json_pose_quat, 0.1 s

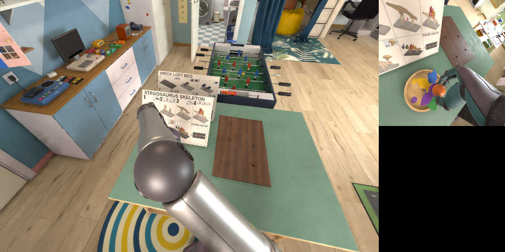R 393 432 185, -15 22 -96, 57 -77 -27, 27, tips 13 24 124, 23 66 125, 5 66 125, -10 43 56, -22 41 51. Base. Camera 3 173 811, 63 24 -73, 36 -93 0
{"arm": {"position": [0.393, 0.432, 0.185], "rotation": [0.129, -0.941, -0.311, 0.039], "gripper": 0.027, "thumb": [0.013, 0.024, 0.124], "index": [0.023, 0.066, 0.125], "middle": [0.005, 0.066, 0.125], "ring": [-0.010, 0.043, 0.056], "little": [-0.022, 0.041, 0.051]}, "base": [0.000, 0.000, 0.000]}

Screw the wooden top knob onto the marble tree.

{"arm": {"position": [0.390, 0.432, 0.183], "rotation": [0.131, -0.991, 0.004, 0.000], "gripper": 0.012, "thumb": [0.018, 0.046, 0.118], "index": [0.022, 0.058, 0.123], "middle": [0.006, 0.055, 0.120], "ring": [-0.010, 0.044, 0.055], "little": [-0.021, 0.041, 0.051]}}
